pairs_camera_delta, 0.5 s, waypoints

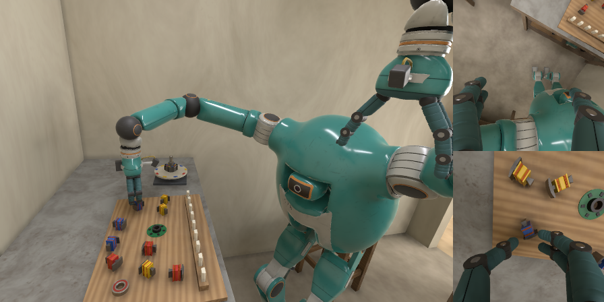R -308 152 745, -8 94 34, 45 33 -83, 30, tips 0 -24 146, 12 23 146, -12 23 146. L 270 0 375, -8 94 34, -60 -32 73, 126, tips 0 75 145, 12 -74 147, -12 -74 147. Base. Camera 1286, 8 -94 -34

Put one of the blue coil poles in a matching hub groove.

R: position x=+0 y=+15 z=+5 grip=+1 thumb thumb_x=+0 thumb_y=+0 thumb_z=+0 index index_x=+0 index_y=+1 index_z=+0 middle middle_x=+0 middle_y=+1 middle_z=+0 | L: position x=+0 y=+0 z=+0 | base forward=+0 left=+0 turn_left=+0.0
